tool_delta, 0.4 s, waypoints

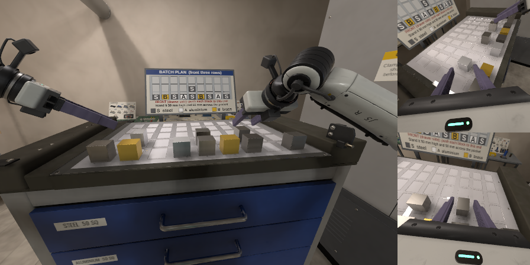R 166 123 474, -10 57 82, 99 0 13, 60. L -274 103 398, 60 57 56, 69 0 -73, 60. Base. Head 2 19. Camera 448, 0 33 95, 100 0 0

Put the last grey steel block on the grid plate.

R476500554 L500500500 B500500500 E500500
